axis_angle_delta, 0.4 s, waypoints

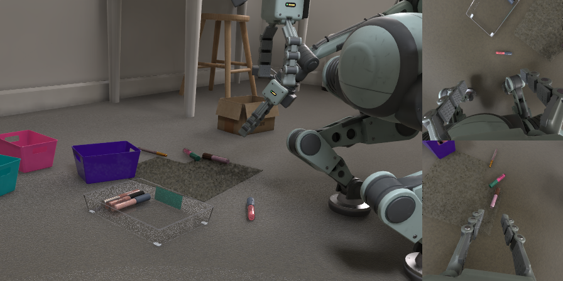R 330 -437 121, 42 -38 -83, -62 -79 4, 42. L 400 -79 296, 0 0 -100, 0 -100 0, 116. Camera 693 707 391, -21 -94 -25, -98 21 5

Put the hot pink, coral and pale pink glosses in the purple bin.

right position: 0.4 0.0 -3.1; rotation: -0.51 -0.51 -0.69 8.1
left position: 0.0 0.0 0.0
